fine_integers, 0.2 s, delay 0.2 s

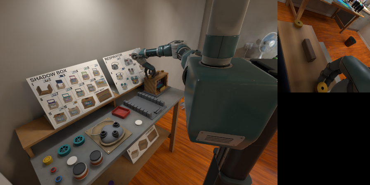R 335 -631 1006, 2 0 -100, -97 -24 -2, 18, tips 15 31 124, 24 63 124, 6 63 125, -10 42 57, -22 42 51. Base. Camera 168 385 1447, 22 -84 -50, -97 -23 -4
33541,-63088,100585,-24664,19308,-211,1784,1457,3063,12388,2390,6347,12448,557,6348,12472,-967,4170,5675,-2153,4150,5135,0,0,0

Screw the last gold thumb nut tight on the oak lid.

33417,-63139,100551,-19675,24356,-134,2079,1449,2926,12390,2385,6540,12456,559,6553,12476,-981,4105,5746,-2118,4155,5119,-5,0,-2
